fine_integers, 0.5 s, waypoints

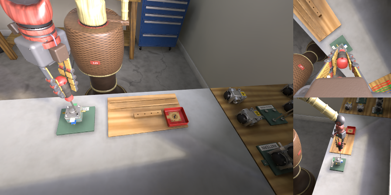R 633 -8 248, 0 -3 -100, 87 -49 1, 30. Camera 952 172 601, -61 17 -77, 12 98 13
63293,-827,24818,26936,15770,-242,3036

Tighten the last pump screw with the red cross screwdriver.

63474,-965,24644,31260,-2653,-206,2151
